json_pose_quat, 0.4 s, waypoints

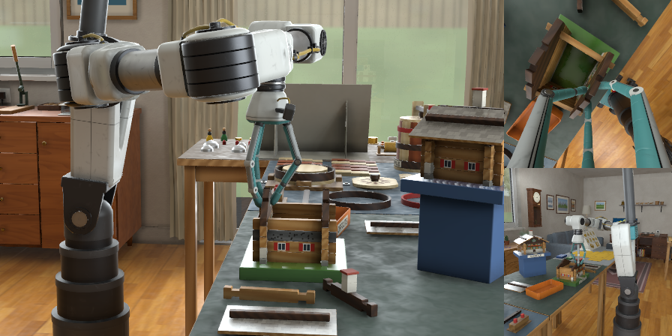R 382 -136 126, 0 0 -100, -100 4 0, 27, tips 0 -7 200, 22 14 200, -23 14 201. Base. Camera 432 -1606 425, -5 99 -16, 100 6 1
{"arm": {"position": [0.382, -0.136, 0.126], "rotation": [0.000, 0.695, -0.719, 0.003], "gripper": 0.027, "thumb": [0.000, -0.007, 0.200], "index": [0.022, 0.014, 0.200], "middle": [-0.023, 0.014, 0.201]}, "base": [0.000, 0.000, 0.000]}

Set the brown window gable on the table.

{"arm": {"position": [0.384, -0.136, 0.148], "gripper": 0.012, "thumb": [0.000, 0.002, 0.197], "index": [0.020, 0.008, 0.199], "middle": [-0.020, 0.008, 0.200]}}
